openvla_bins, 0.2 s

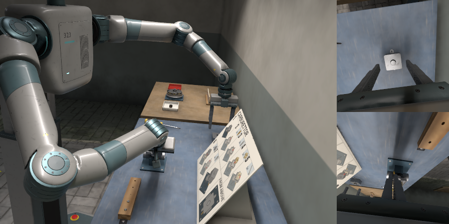R -40 168 1122, 1 40 92, -99 -9 5, 4. L 258 75 1424, -7 93 37, 100 8 -3, 87. Base. Camera 660, 6 -93 -37

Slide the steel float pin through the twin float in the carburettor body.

129 127 131 128 128 128 0 128 128 128 128 128 128 172 128 128 128
